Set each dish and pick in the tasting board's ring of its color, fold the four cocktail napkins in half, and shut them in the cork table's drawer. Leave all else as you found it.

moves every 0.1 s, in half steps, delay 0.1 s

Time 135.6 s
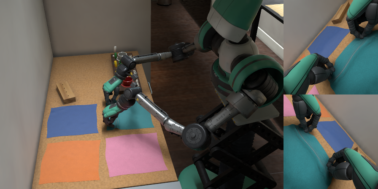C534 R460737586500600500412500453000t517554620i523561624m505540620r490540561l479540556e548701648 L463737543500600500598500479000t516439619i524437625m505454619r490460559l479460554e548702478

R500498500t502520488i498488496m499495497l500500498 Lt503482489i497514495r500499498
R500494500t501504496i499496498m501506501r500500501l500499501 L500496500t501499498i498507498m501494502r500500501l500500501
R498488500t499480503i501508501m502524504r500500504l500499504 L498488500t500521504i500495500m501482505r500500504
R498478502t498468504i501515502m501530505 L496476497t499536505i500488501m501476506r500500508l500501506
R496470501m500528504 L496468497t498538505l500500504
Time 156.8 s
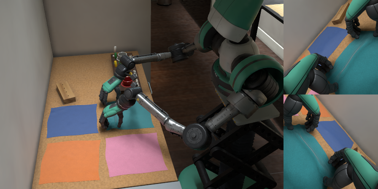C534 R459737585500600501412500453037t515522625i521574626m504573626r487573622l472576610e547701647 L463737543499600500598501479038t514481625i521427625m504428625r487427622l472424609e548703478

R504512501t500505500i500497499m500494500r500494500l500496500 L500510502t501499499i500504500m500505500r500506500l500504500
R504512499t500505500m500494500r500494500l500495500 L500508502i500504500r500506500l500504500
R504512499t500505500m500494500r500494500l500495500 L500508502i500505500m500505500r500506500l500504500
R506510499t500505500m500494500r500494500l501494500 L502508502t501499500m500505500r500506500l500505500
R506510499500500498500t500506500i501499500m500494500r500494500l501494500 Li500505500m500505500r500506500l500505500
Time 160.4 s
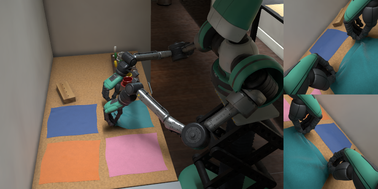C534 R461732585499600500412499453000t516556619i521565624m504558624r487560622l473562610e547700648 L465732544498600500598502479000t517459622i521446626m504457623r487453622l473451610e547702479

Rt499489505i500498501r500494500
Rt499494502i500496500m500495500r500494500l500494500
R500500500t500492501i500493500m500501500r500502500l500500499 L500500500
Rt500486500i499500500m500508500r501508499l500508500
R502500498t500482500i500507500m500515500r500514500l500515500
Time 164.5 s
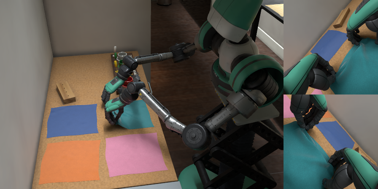C534 R462737584500600500412500453046t515515625i521577625m504577625r487578622l472580609e548701648 L465731545496600500598503479000t517459622i521446626m504457623r487453622l473451610e548702478

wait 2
Rt500501499i500502500
Rm500501500
hold
Rm500502501
Rt500500501
Rt500502501i500499501m500499501r500497500l500496500
Rt500504500i500496500m500496500r500495500l500494500
Rt500505500i500495500m500495500r500495500
R500506500t500505500i500494500m500495500r500495500l500494500
R500504500500500500500t500504500i500495500m500495500r500495500l500494500
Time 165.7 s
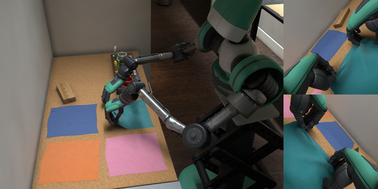C534 R462737584500600500412500453041t515519624i521574625m504575625r487573622l472575609e548701648 L465731544497600500598503479000t517459622i521446626m504457623r487453622l473451610e548702478

R500506500t500505500i500495500m500495500r500495500l500494500
R500506500t500506500i500494500m500495500r500494500l501495500
Ri500495500m500495500r500494500l501495500
Rt500507500i500495500m500495500r500494500l500495500
Rt500502500i500494500m500495500r500494500l500495500
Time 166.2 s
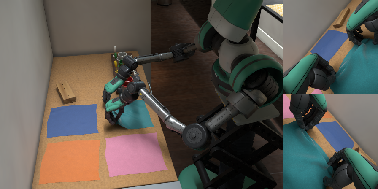C534 R462737584500600500412500453032t515520625i521566626m504568625r487565622l473566609e548701648 L465731545496600500598503479000t517459622i521446626m504457623r487453622l473451610e548702478

R498504500t500502499m500495500r500494500l500495500
Ri500494500m500495500r500494500l500495500
Ri500494500m500495500r500494500l500495500
Ri500494500m500494500r500494500l500495500
R504506503i500493499m500494499r500494500l500495500
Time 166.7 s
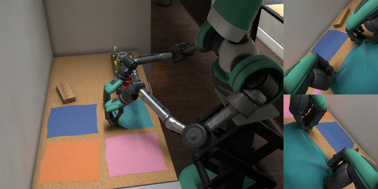C534 R461737584500600500412500453023t515522624i521559626m504561626r487556622l472558609e548701647 L465731544497600500598503479000t517459622i521446626m504457623r487453622l473451610e548702478

R504506503i500492499m500494500r500494500l500495500
Ri500496499m500495500r500494500l500495500
Rm500495500l500495500
Rm500494500l501496500
Rm500494500
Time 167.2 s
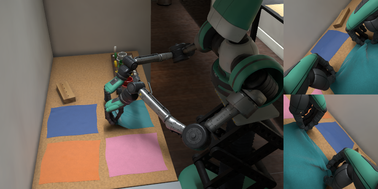C534 R461737584499600500412499453017t515522624i521556626m504553625r487548622l472551609e548701648 L465731544497600500598503479000t517459622i521446626m504457623r487453622l473451610e548702478

Rm500495500
Rt501511499i499493498m500498499
Rt500506500i500496499
Rt500509500i500495499
Rt500506501i500497500
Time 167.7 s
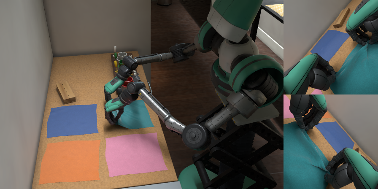C534 R461737584500600500412500453006t515529624i521551625m504549625r487547622l473549609e548701648 L465731545497600500598503479000t517459622i521446626m504457623r487453622l473451610e548702478

Rt500506500i500497500
Rt500508500i500497499
Rt500509499i500497499
Rt500509498
Rt501517494i499494498m500496498
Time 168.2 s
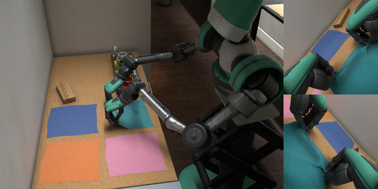C534 R462737584500600500412500453001t515532626i521548625m504549625r487547622l473549609e548701648 L465731545496600500598503479000t517459622i521446626m504457623r487453622l473451610e548702478

Rt502525491i499490496m501494497
Rt502525490i499490495m501493497
hold
Rt502526490
Rt502525491i497490496m500493497
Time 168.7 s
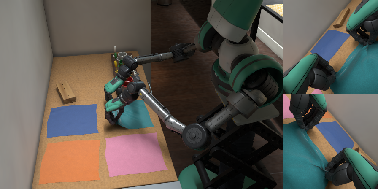C534 R462737584500600500412500453000t516534625i522547624m505548625r487547622l473549609e548701648 L465731545497600500598503479000t517459622i521446626m504457623r487453622l473451610e548702478

hold
hold
Ri500488495
Rt502524491
hold
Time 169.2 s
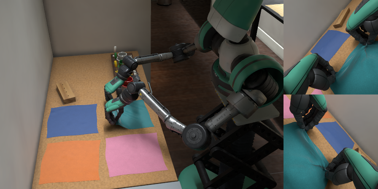C534 R462737584500600500412500453000t516535625i522548625m504548626r487547622l473549609e548701648 L465731545497600500598503479000t517459622i521446626m504457623r487453622l473451610e548702478

Rt501525490m501492496
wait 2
Ri495491496
hold
R502504500 L500498500
R500500500500500500500i496490495 L502496500500500502500
R500492502 L504490501
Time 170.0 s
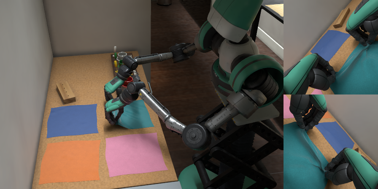C534 R462737584500600500412500453000t516535625i523547625m503547625r487547622l473549609e548701648 L465731545497600500598503479000t517459622i521446626m504457623r487453622l473451610e548702478

R502482502500500502500 L508484501499500504500
R502474500 L512478502499500506500
R504470501499500504500t503519493 L516478502499500506500
R506470501499500504500 L518482502499500506500
R510472501499500504500 L520484501499500506500
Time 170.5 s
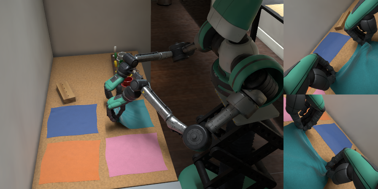C534 R462732584498600500412498453000t515540623i524549625m504544624r487547622l473549609e548700649 L467727545493600499598507479000t517459622i521446626m504457623r487453622l473451610e548702476

R514474502499500506500 L522484501499500508500
R518474504499500510500 L522484503499500508500
R522476505498500514500 L522486503497500508500
R524480505498500514500 L524486501497500508500
R522480505498500512500 L524486501499500506500
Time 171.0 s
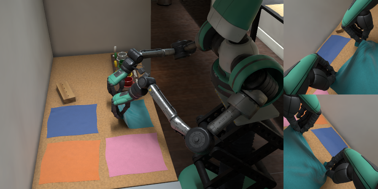C534 R465726585491600499412491453000t515541623i525550625m504544624r487547622l473549609e551699653 L472723545486599498597513479000t517459622i521446626m504457623r487453622l473451610e550704474

R522480505499500510500 L522488501499500506500
R520482505499500510500 L520490503499500506500
R520486503497500508500 L516490502
R514488502497500506500 L514492502499500504500
R508492501499500504500 L508494499
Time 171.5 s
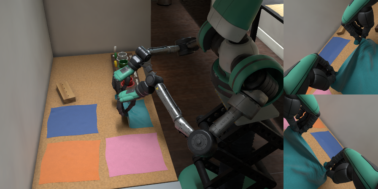C534 R470721586481598497413482453000t515541624i525550625m504544624r487547622l473549609e557697658 L477720546481598498596518479000t517459622i521446626m504457623r487453622l473451610e552705472

R504498501
R502498500
hold
hold
hold
hold
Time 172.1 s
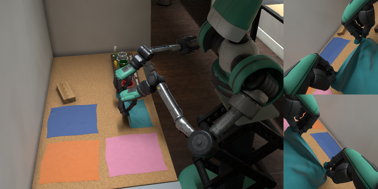C534 R471720586480598497414481453000t515541624i525550625m504544624r487547622l473549609e558696659 L478719546480598497596519479000t517459622i521446626m504457623r487453622l473451610e553705472

hold
R504500501500500502500 L506500501500500502500
R508502503499500506500 L512500502499500506500
R516504504499500510500 L524502501499500510500
R524506505498500514500 L530504502498500514500
R527506506498500516500 L536506503498500516500
R527508506498500518500 L536506503498500518500
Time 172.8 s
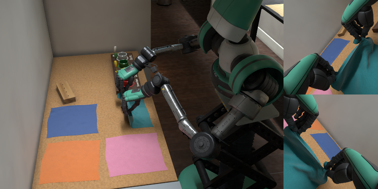C534 R473721586474596496415475454000t515541624i525550625m504544624r487547622l473549609e563695662 L482720546474596497595525479000t517459622i521446626m504457623r487453622l473451610e555707470

R527510506498500518500 L538508503498500518500
R528510504498500518500 L536510501496500518500e523508481
R528510504498500516500 L536512501496500518500
R528512504498500516500 L534514501498500516500
R527516506498500516500e545502508 L534518501498500516500
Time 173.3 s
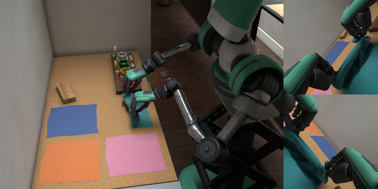C534 R480723587459591494420461454000t515541624i525550625m504544624r487547622l473549609e574693667 L490721547459591494589539478000t517458622i521446626m504457623r487453622l473451610e561710466

R527516506498500516500e550506505 L532518500498500516500
R527518506498500516500e553512497 L530520500498500516500
R525518505498500516500 L530520502498500514500
R525520505498500514500 L530524500496500514500
R524518505498500514500 L528524500496500514500
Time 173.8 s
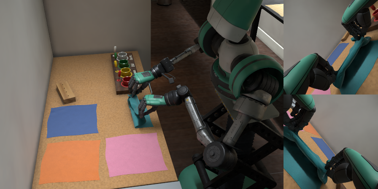C534 R486727588447585492426450455000t515541623i525550625m504544624r487547622l473549609e587696667 L498726547447585493583550477000t517458622i521446626m504457623r487453622l473451610e568713463

R519516507500500512500 L522520499496500512500
R515514506501502510500 L516516498499500508500
R509510505 L510512497499500506500
R505506505499502504500 L508508497
R502502502500500502500
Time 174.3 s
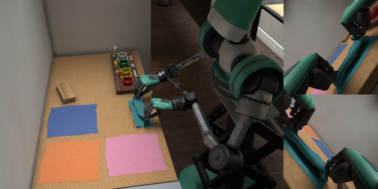C534 R491730589440579492431443456000t515542623i525550626m504544624r487547622l473549609e599701662 L503730548440579492578557476000t517458622i521445626m504457623r487453622l473451610e573715462

hold
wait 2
Rt502514493i495489495m500500499r500502500l499502500 L498500498t499493497i499509496m500499500r500498500l499498500
R500500502t501501498i497500499m500512502r500507500l498509501 L500500498t499504500i500498499m500492501r500493500l499493501
R502500500t500485501i498515500m500519502r499524502l498520501 L502500500t498516502i500487499m499476502r499476502l498479501
R502500500t501479502i500519500m499526503r499522500l500521500 L504500503t498521503i500486500m499474502r500477500l500479500
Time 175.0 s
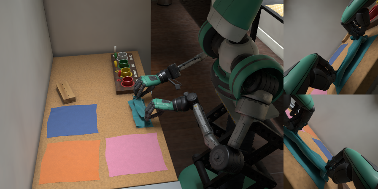C534 R492730589439579491432442456000t514542623i523552626m503547624r487549622l472552609e600701662 L504731548439579492578558476000t517458622i521444626m504455624r487451622l472449610e573715462

R503500496t502477502i498518500m501521500r501516499 Li500484501m500481501
R502500498t501488500i498512499m501512499r501507498l501508499 L502500502m500490500r501492499
R502500498t500497500i499505500m501503499l501504500 Li500496500l501495499
Rr500502500l501503500 Lm500498500
hold
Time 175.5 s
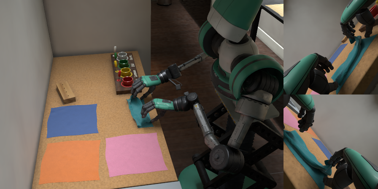C534 R492731589439579491431442456038t515520624i521572625m504573625r487572621l472574609e601701661 L505731548439579492578558476036t515479625i521428626m504428625r487427622l472428610e574716462

hold
hold
hold
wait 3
R498496500501500496500t500497500i500502500m500503500r500503500l500503500 L496496499501500496500t500502500i500498500m500497500r500498500l500497500
R496490499502500488500 L494492499501500490500
